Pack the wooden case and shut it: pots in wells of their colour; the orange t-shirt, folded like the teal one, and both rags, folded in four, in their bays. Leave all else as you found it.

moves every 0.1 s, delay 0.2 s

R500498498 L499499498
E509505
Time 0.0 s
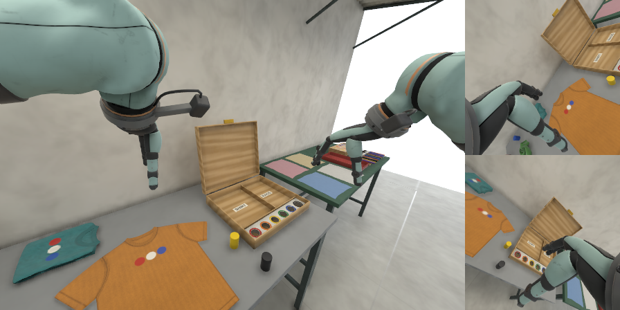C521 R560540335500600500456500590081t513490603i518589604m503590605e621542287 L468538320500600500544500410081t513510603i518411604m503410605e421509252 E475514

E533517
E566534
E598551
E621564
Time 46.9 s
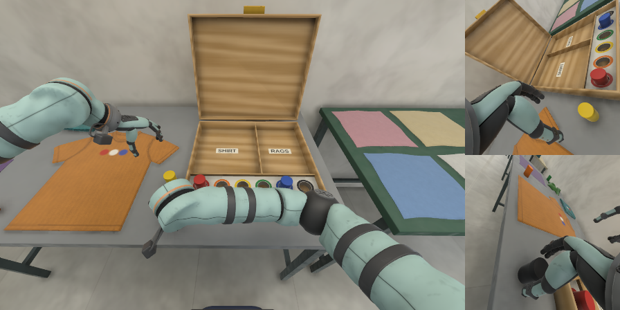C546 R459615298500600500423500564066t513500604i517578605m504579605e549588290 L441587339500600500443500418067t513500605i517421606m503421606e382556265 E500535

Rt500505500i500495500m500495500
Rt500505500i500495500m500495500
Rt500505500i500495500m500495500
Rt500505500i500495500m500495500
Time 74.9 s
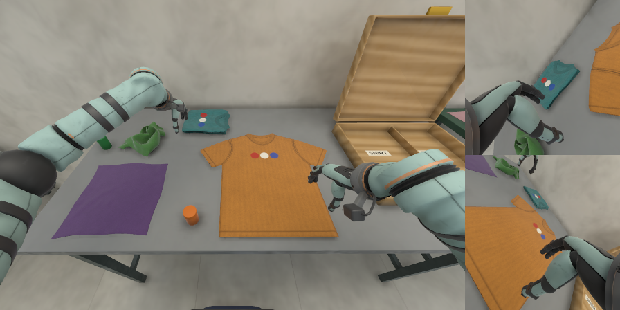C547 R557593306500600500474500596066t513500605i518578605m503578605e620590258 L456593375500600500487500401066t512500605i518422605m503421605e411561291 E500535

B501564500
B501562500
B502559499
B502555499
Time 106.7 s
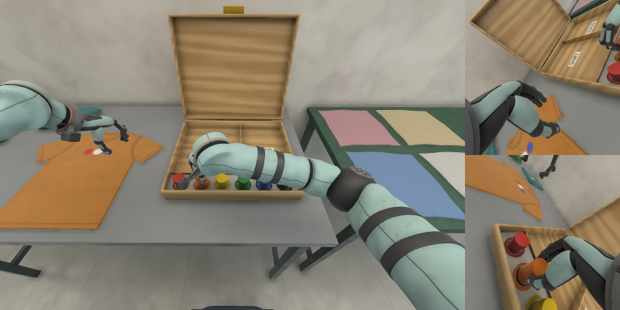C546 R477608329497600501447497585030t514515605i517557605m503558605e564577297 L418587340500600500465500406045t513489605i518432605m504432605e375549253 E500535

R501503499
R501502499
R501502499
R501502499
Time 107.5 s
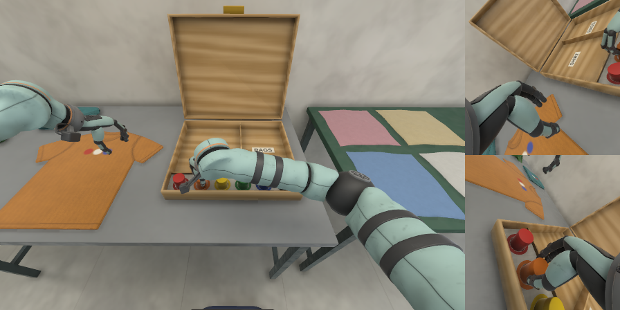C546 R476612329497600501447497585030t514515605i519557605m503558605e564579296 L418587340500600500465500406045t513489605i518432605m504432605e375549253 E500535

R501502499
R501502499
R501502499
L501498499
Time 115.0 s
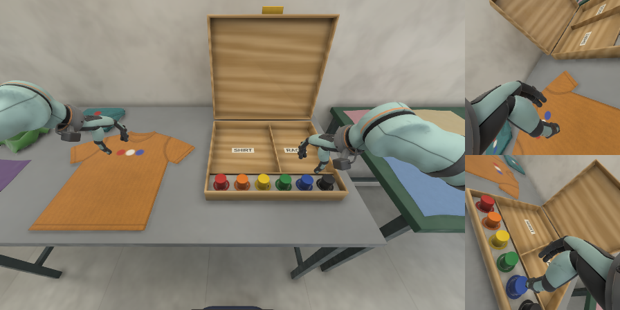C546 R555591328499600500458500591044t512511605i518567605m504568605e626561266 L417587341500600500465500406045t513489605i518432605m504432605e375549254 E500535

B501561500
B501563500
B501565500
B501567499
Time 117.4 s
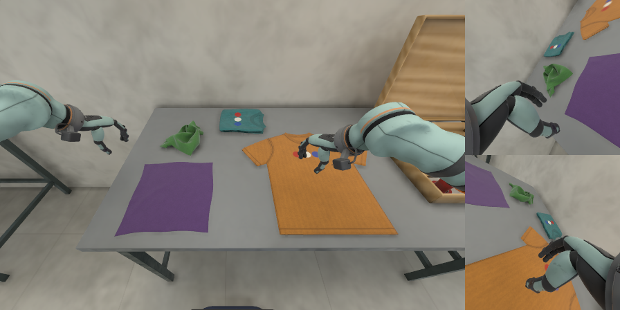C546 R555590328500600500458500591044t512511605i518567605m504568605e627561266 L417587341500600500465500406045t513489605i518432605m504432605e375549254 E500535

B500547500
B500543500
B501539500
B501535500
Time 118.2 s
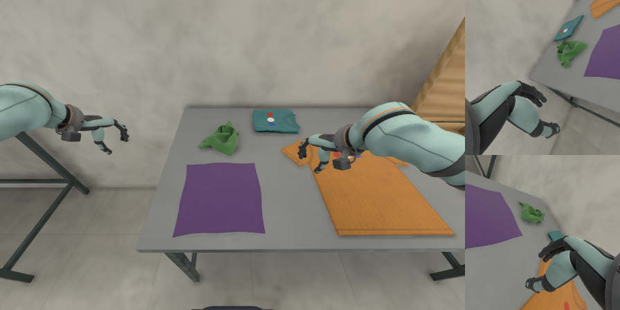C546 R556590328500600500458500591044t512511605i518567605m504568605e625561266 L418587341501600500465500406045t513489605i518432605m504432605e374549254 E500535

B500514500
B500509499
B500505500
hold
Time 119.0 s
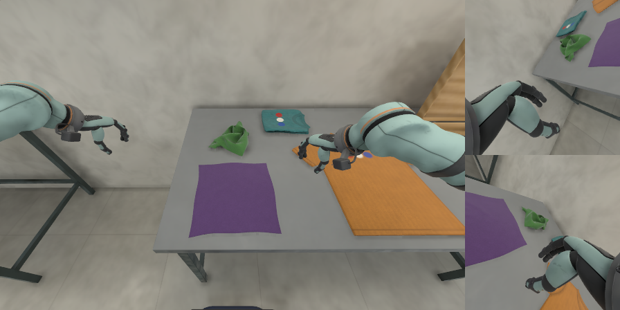C546 R555590328500600500458500591044t512511605i518567605m504568605e626561267 L417587341500600500465500406045t513489605i518432605m504432605e375549254 E500535

R497501496500499500500t500503500i500497500m500497500 L506501494500501500500t500497500i499503500m500503500
R495503492500498500500t500505500m500499500 L513504489500502500500t500496500m500502500
R493505490500497500500t501511498i500493499m500496499 L518506485500503500500t500489499i499507499m500504499
R492507488500496500500t500503500i500498500m500499500 L523508481500504500500t500498500i500502500m500501500
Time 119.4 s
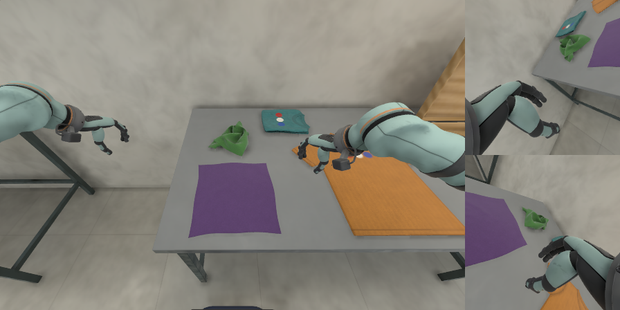C546 R555591328500600500458500591044t512511605i518567605m504567605e626561267 L419587340500600500465500406044t513489605i518433605m504433605e375549253 E500535

R490508486500495500500t500499500i500501500m500499500 L526510479500505500500
R489509485500494500500 L528510477500506500500i500498500
R488509485500494500500 L529511476500506500500i500499500
R488510485500494500500 L530511476500505499500
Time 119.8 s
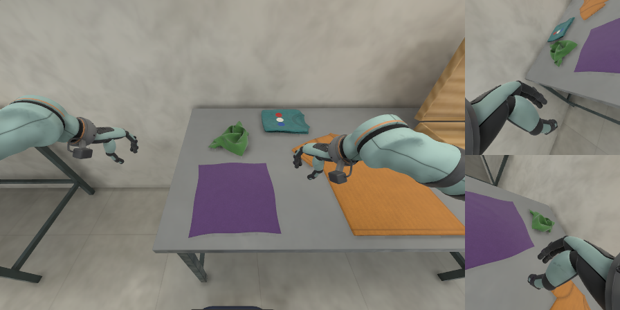C546 R551594323500600500452500588035t513517604i518563605m504565605e626563266 L428592333500600500459500409035t513484604i517437605m504435605e374550252 E500535

R488510484500494500500t500499500 L530511476500505499500
R488509484500495500500 L529511477500506500500
R488509485500495500500 L529512477499506500500
R488509485500494501500 L529512476499505500500
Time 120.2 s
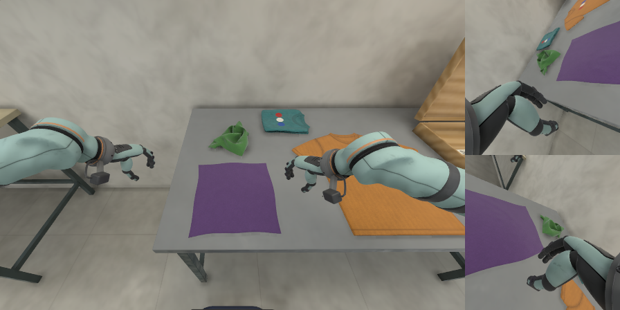C546 R546599316500600500444500583038t513515604i518565605m504565605e626566266 L441597323500600501452501412038t513485605i517436605m504435605e375553253 E500535

R489510484500494501500 L530511476500505500500
R489510484500495500500 L530511476500506500500
R488509485500495500500 L529511476500506500500
R488509485500494500500 L529511477500506499500
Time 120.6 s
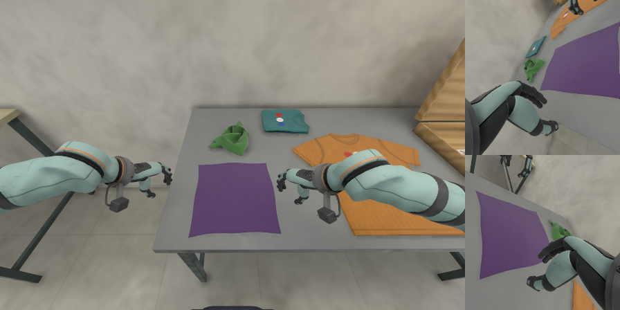C546 R541603311500600500438500579038t513514604i518565605m504565605e625571266 L453602314500600500446500416038t513485605i517436605m504435605e377559257 E500535

R488510485500494500500 L529511477500505499500
R489510485500495500500 L528511478500505500500
R490510487500495500500 L524511481500505500500
R492510489500495500500 L520511484499504500500
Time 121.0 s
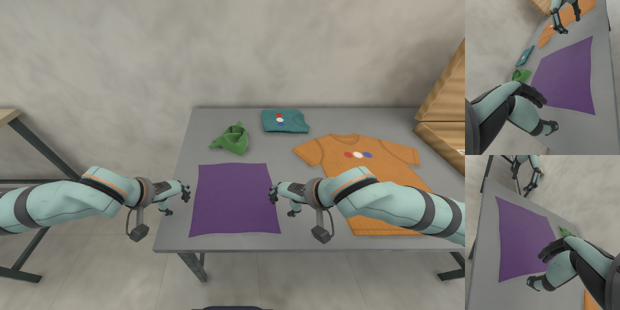C546 R535609303500600500431500572038t513514604i518565605m504565605e622576267 L468609303500600500438500422038t513485605i517436605m504435605e382568263 E500535

R494511493 L513512488499503500500
R497512496 L507513493
R499513497 L503513497
R499513498 L501513498
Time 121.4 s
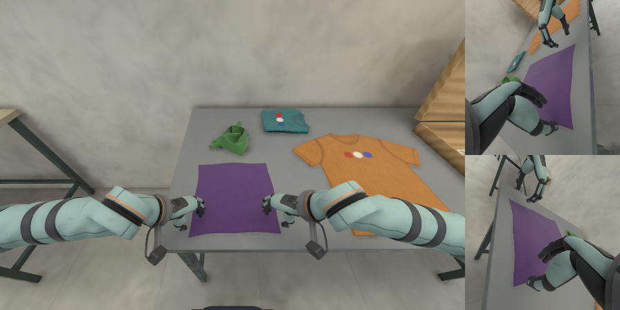C546 R532614299500600500427500568038t513514604i518565605m504565605e620581266 L476614296500600500433500426038t513485605i517436605m504435605e387576267 E500535

R500512499 L500512499
R500510499 L499510499
R500508499 L499508499
R500505499 L500506499
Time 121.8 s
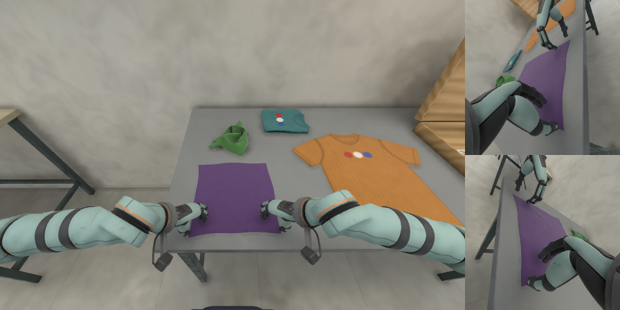C546 R531621299500600500427500568038t513514604i518565605m504565605e620585264 L477621295500600500433500426038t513485605i517436605m504435605e388581266 E500535

R500502499
hold
L500499499
hold
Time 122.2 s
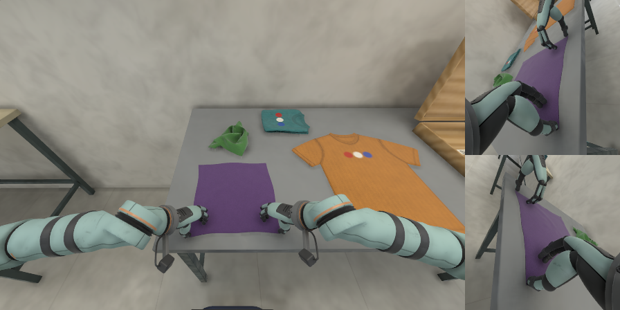C546 R531624299500600500427500568038t513514604i518565605m504565605e620587263 L477624296500600500433500426038t513485605i517436605m504435605e388583264 E500535

hold
hold
R499499500
L499499500
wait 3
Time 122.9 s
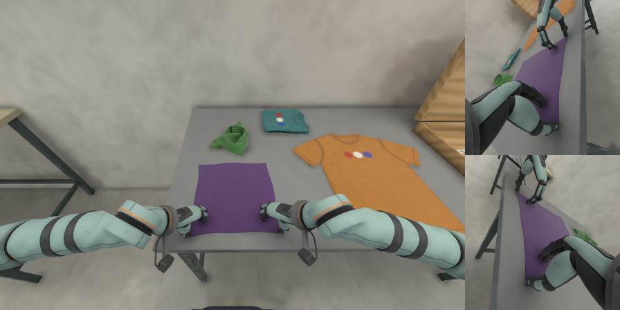C546 R531624299500600500427500568038t513514604i518565605m504565605e619587263 L477624296500600500433500426038t513485605i517436605m504435605e388583264 E500535

R500499499
R500500499 L500500499
R500500499
R500500499
L500500499
R500500499
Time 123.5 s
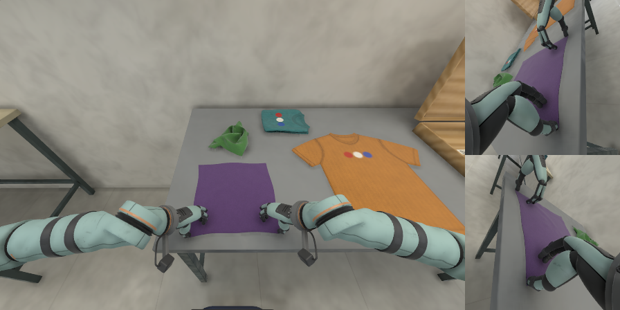C546 R531624299500600500427500568038t513514604i518565605m504565605e619587263 L477624296500600500433500426038t513485605i517436605m504435605e388583264 E500535

hold
Lt500501500
R500501499 L500500499m499501500
Ri500499500m500499500
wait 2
Rt501505500i500495500m500495500 Lt500495500i500505500m500505500
R500500499
Ri500495500m500495500
Rt500504500i500495500m500495500 Lt500495500i500505500m500505500
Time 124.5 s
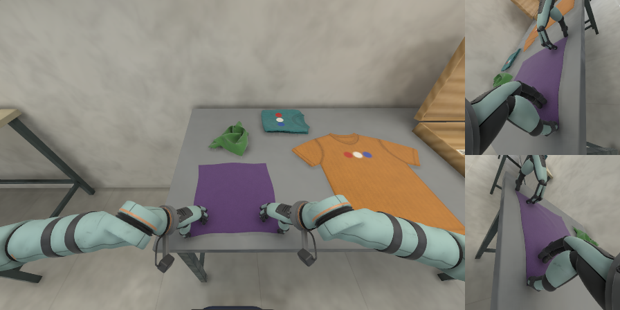C546 R531624299500600500427500568037t512515604i518564605m504564605e619588263 L477624296500600500433500426037t513485605i517436605m503436605e388583264 E500535

Rt500504500i500495500m500495500 Li500505500m500505500
Rt500504500i500494500m500495500 Lt500496500m500505500
Rt500504500i500493500m500495500 Lt500495500i500505500m500506500
Rt500504500i500493499m500495500 Lt500495500i500505500m500506500
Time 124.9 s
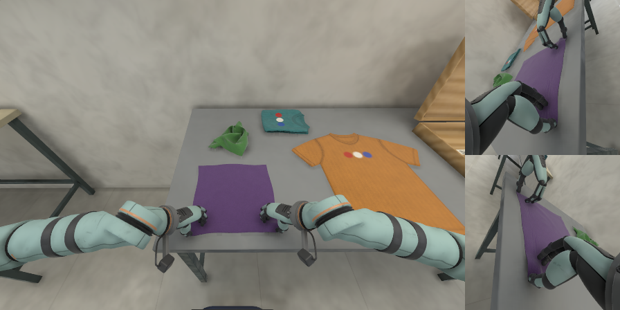C546 R531624299500600500427500568027t513520604i518561606m504557605e619587263 L477624296500600500433500426027t513480605i517442605m503440605e388583264 E500535

Rt500504500i499498499m500495500 Lt500495500i500505500m500506500
Rt500504500m500495500 L499500499t500495500i500505500m500501500
Rt500504500m500495500 Lt500495500i500505500m500500499
R500501500t500504500m500495500 Lt500495500i500505500
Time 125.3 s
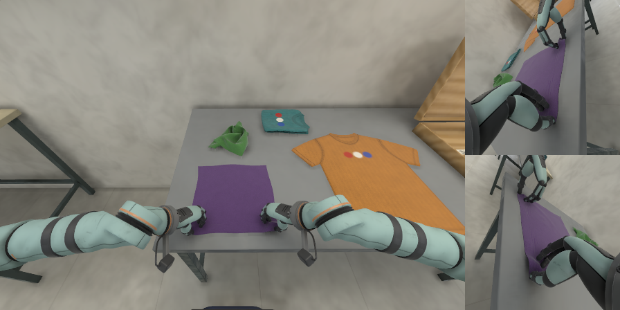C546 R531624299500600500427499568019t513524605i518559606m504552605e619588263 L477624296500600500433500426017t513475605i517448605m503444606e388583264 E500535

Rt500505500m500494500 Lt500495500i500506500
Rm500495500 Lt500495500i500507500
Rt500505500m500495500 Lt500494500i500507499
R501500499t500505500m500495500 Lt500494500i500508498
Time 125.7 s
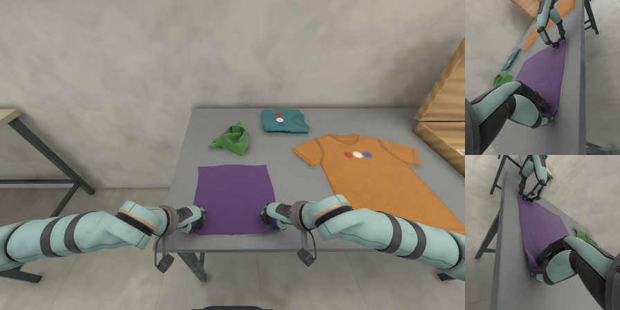C546 R531624299500600500427500568012t513528605i517558605m504547605e619588263 L477624296500600500433500426010t513470605i518452606m503444605e388583264 E500535

Rt500505500m500494500 L500501499t500494500i500507498
R501501499t500505499 Lt500493499i500505498
Rt500506499m500498499 Lt501487495i499509497m500504499
L500500500t503474489i497517492m500509498
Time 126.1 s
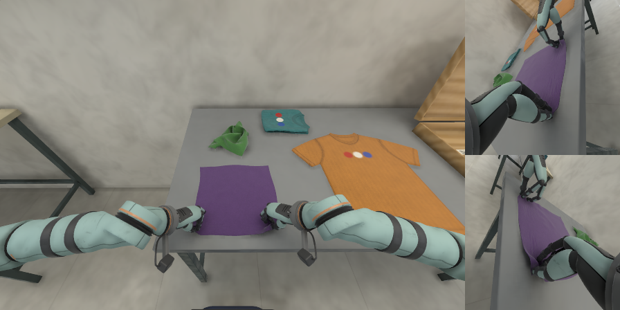C546 R531624299500600500427500568005t513532605i517558605m504542606e619587263 L477624296500600500433500426002t513465605i518458606m503444605e388583264 E500535

Rt501514495i500493498m500495497 Lt505467482i496522488m501512496
Rt502524489i500485496m501490495 Lt506472484
Rt503531483i500481494m501487493 L500500499i497517490
R500500499t502527484 Lt507476486
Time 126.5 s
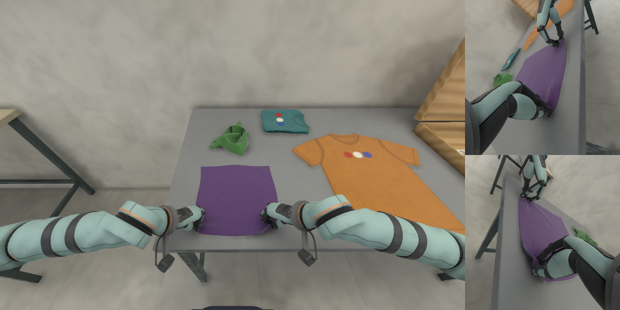C546 R531624299500600500427500568003t514534605i517557605m504542606e619587263 L477624296500600500433500426000t510456603i518463604m503448604e388583264 E500535

L500500499
R500500499
R500501499 L500501499m500509497
hold
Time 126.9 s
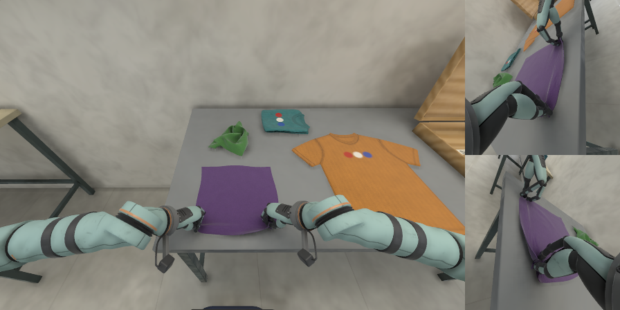C546 R531624299500600500427500568000t516540603i519551604m503540605e619587263 L477625296500600500433500426000t510455602i517465603m504447604e388583264 E500535

hold
Rt501525485
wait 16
R500499500 L500500501
R500497502 L500497502
R500494504 L500493504
R499490505 L500490505
R499488506 L500488506
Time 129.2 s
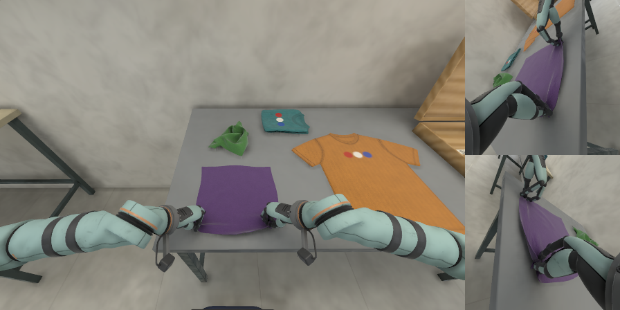C546 R531624299500600500427500568000t516540603i519551604m503540605e619587263 L477624296500600500433500426000t509455602i517465603m503447604e388583264 E500535

R499487506 L501487506
R499487506 L501487507
R499488506 L500488507
R499488507 L501487506
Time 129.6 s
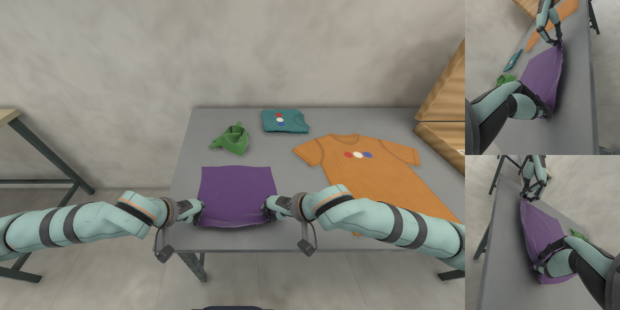C546 R531620302500600500427500568000t516540603i519551604m503540605e619584266 L477620299500600500433500426000t509455602i517465603m503447604e389580267 E500535

R499488507 L501487506
R498488506 L500488506
R498489505499500500500 L500489506
R499491504 L501491504
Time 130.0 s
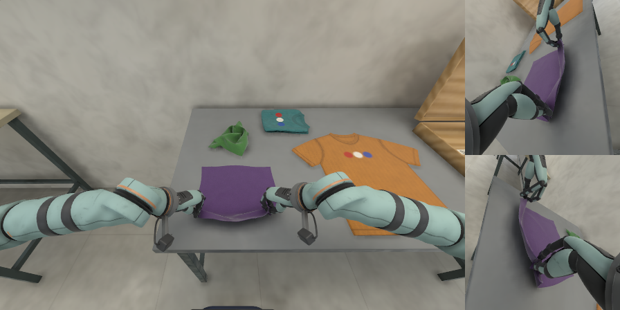C546 R530615306500600500427500568000t516540603i519551604m503540605e618581269 L477615302500600500433500426000t509455602i517466603m503447604e389576270 E500535

R500494502 L501494502
hold
hold
R500499499
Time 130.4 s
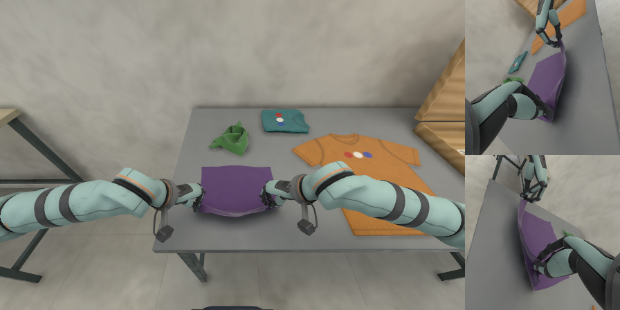C546 R530611308500600499427501568000t516540603i519551604m503540605e617578272 L478611305500600500433500426000t509455602i517466602m503447604e390574271 E500535

hold
R500499500 L500499500
R501497502 L500497503
R501495505 L500495506
R502493509 L500493509
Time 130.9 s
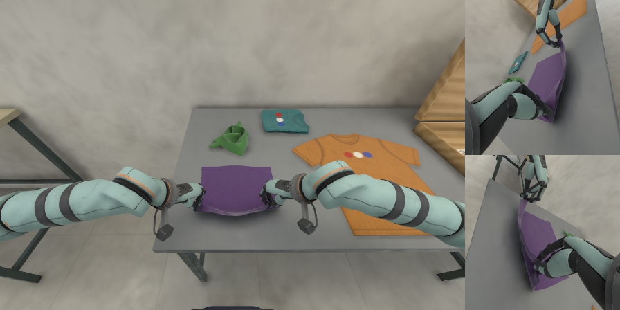C546 R530611308500600499427501568000t516540603i519551604m503540605e617578272 L478611305500600500433500426000t509455602i517466602m503447604e390574271 E500535

R503491511501500500500 L500492512
R503490512 L500490514501499500500
R503490513 L500490515
R503490514 L500490516
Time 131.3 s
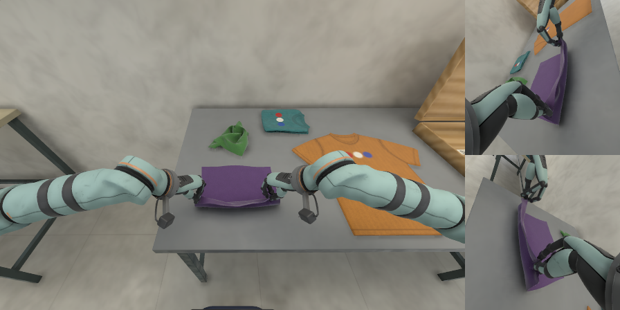C546 R531609312500600500427500568000t516540603i519551604m503540605e617576273 L477609309500600500433500426000t509455602i517466602m503447604e390572273 E500535

R503490515 L500490516
R503492515 L500491516
R502493514 L500493516
R502496515499500500500 L500496516499500500500
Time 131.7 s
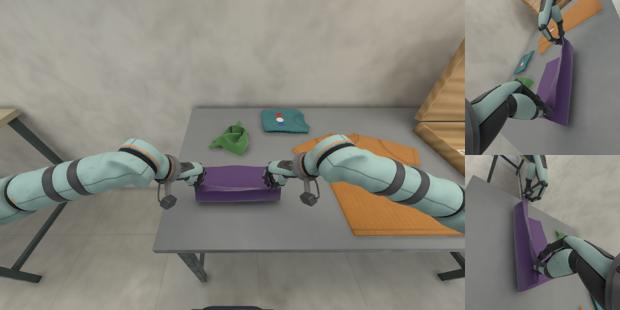C546 R532605319500600500427500568000t516540603i519551604m503540605e616574275 L477605318500600500434500425000t509455602i517466602m503447604e392569276 E500535

R502500516497500500500 L500499517497500500500
R501502517497500500500 L499502518496500500500
R500503517497500500500 L499504518496500500500
R500504517496500500500 L500504517497500500500
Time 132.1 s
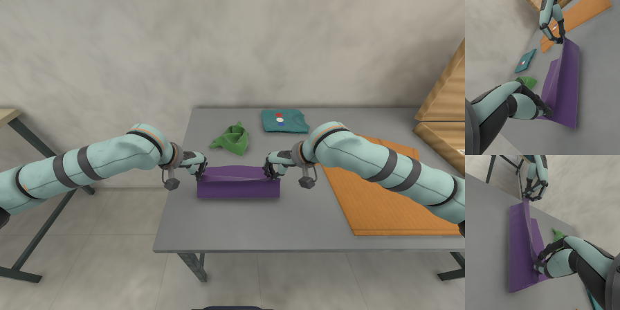C546 R533604327500600496427502568000t516540603i519551604m503540605e614572278 L477604325500600497434497425000t509455602i517466602m503447604e394568278 E500535

R501505517496500500500 L500504517497500500500
R501504516496501500500 L500505517496500500500
R501505515496501500500 L500505517496500500500
R501506514497500500500 L500506515497500500500
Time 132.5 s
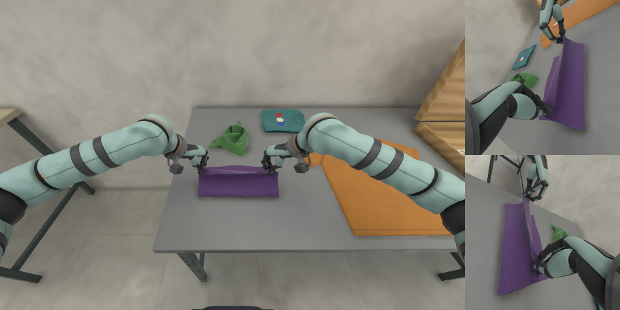C546 R533607334500599490427507568000t516540603i519552604m503540605e610573281 L477607333500600490433493426000t509455602i517466602m503447605e398569281 E500535

R500507512497500500500 L499507513497500500500
R500508510497500500500 L499508510497500500500
R500509510498500500500 L500509509498499500500
R500510509498500500500 L500510509498499500500
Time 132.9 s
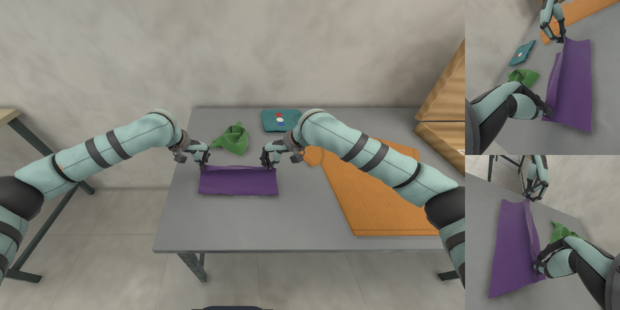C546 R533610340500599484427511567000t516540603i519552604m503540605e606574284 L477610340500599484433488427000t509455602i517466602m503447605e403570284 E500535

R500510509497500500500 L500510509497500500500
R500510509497500500500 L500510509497500500500
R500509509497500500500 L500509509498500500500
R500508508498500500500 L500508508498500500500
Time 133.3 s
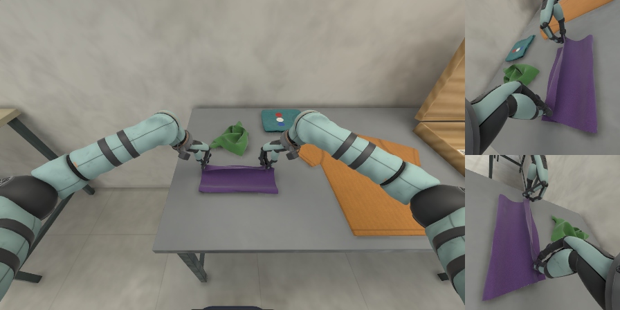C546 R533616345500598479427514567000t516540603i519552604m503540605e601576286 L477615344500598479433485427000t509455602i517466602m503447605e407572286 E500535

R501508507498500500500 L500507507497500500500
R500506505 L500506505
R500504503499500499500 L500504503
L500501501500500500500
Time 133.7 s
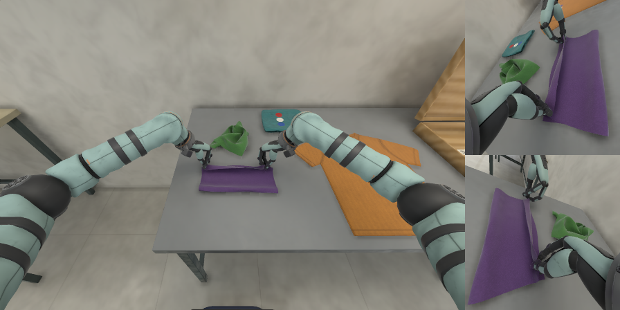C546 R533620349500597475426517566000t516540603i519552604m503540605e597577288 L477620348500597475433482428000t509455602i517466602m503447605e411574288 E500535

R500499499
hold
hold
R500497498 L499498498
R500496497 L499496496
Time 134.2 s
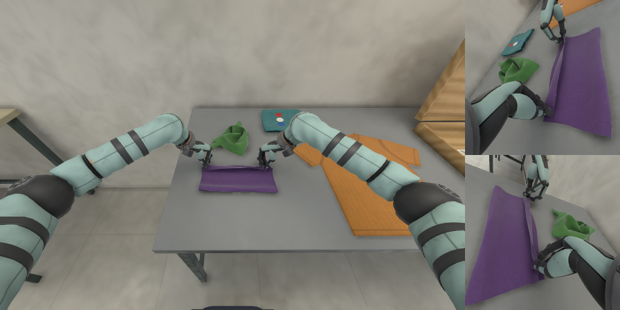C546 R533621350501597474427518566000t516540603i519552604m503540605e596577289 L477621349500597475433482428000t509455602i517466602m503447605e412574288 E500535

R500494495 L500494494
R500493494 L500493494
R500493494 L500493493
R500494494 L500494493
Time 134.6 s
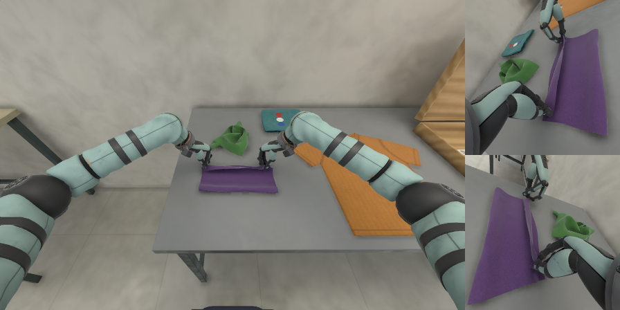C546 R533620348501597475427518566000t516540603i519552604m503540605e597577288 L477619347500597475433482428000t509455602i517466602m503447605e411574288 E500535

R500497494 L500497494
R500500494 L499500495
R500502496 L500503495
R500504497 L500504496
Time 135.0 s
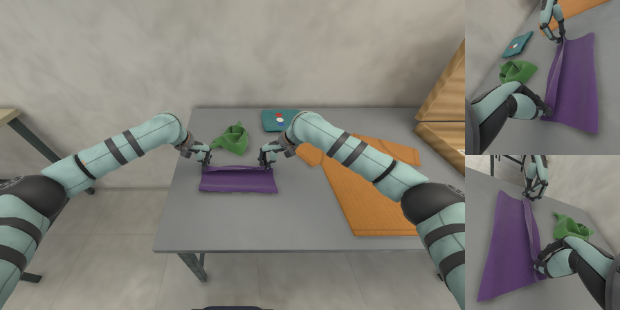C546 R533618346501597475427518566000t516540603i519552604m503540605e598576288 L477618345500597475433482428000t509455602i517466602m503447605e409573287 E500535

R500504497 L500504497
R500503498 L500503498
hold
hold
